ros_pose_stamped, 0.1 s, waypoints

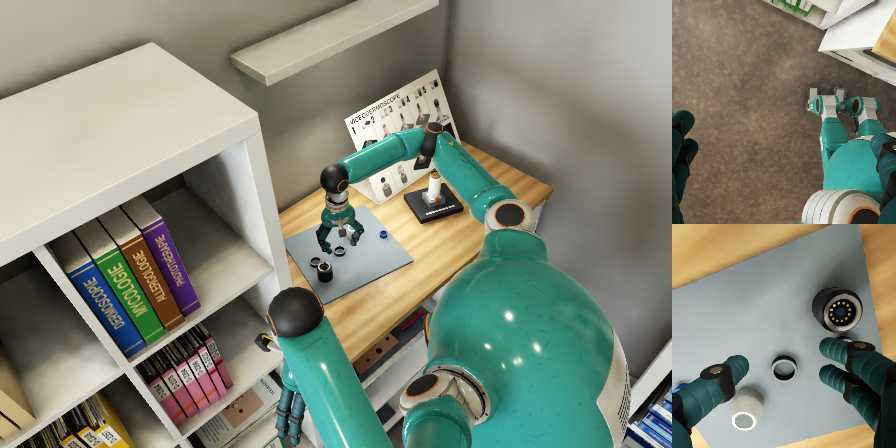R 497 -160 104, -1 0 -100, 76 65 0, 53, tips 0 -35 145, 12 34 147, -12 35 147. L 265 339 345, 0 0 -100, 0 -100 0, 126, tips 0 75 145, 12 -74 147, -12 -74 147. Base. Camera 11 621 1120, 38 -59 -71, -88 -48 -6
right_pose: {position: {x: 0.4968, y: -0.1597, z: 0.1037}, orientation: {x: -0.419, y: -0.908, z: 0.000, w: 0.005}}
right_gripper: {position: 0.0525}
right_thumb: {thumb_x: 0.0000, thumb_y: -0.0352, thumb_z: 0.1452}
right_index: {index_x: 0.0115, index_y: 0.0343, index_z: 0.1465}
right_middle: {middle_x: -0.0115, middle_y: 0.0346, middle_z: 0.1466}
left_pose: {position: {x: 0.2653, y: 0.3390, z: 0.3449}, orientation: {x: 1.000, y: 0.000, z: 0.002, w: 0.002}}
left_gripper: {position: 0.1261}
left_thumb: {thumb_x: 0.0000, thumb_y: 0.0751, thumb_z: 0.1454}
left_index: {index_x: 0.0115, index_y: -0.0741, index_z: 0.1465}
left_middle: {middle_x: -0.0115, middle_y: -0.0741, middle_z: 0.1465}
base: {forward: 0.0000, left: 0.0000, turn_left: 0.000}

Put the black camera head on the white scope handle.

right_pose: {position: {x: 0.5203, y: -0.1031, z: 0.0918}, orientation: {x: -0.369, y: -0.929, z: -0.005, w: 0.001}}
right_gripper: {position: 0.0530}
right_thumb: {thumb_x: 0.0000, thumb_y: -0.0355, thumb_z: 0.1451}
right_index: {index_x: 0.0115, index_y: 0.0350, index_z: 0.1464}
right_middle: {middle_x: -0.0115, middle_y: 0.0347, middle_z: 0.1465}
left_pose: {position: {x: 0.2659, y: 0.3390, z: 0.3449}, orientation: {x: 1.000, y: 0.001, z: 0.000, w: 0.000}}
base: {forward: -0.0001, left: -0.0001, turn_left: 0.000}
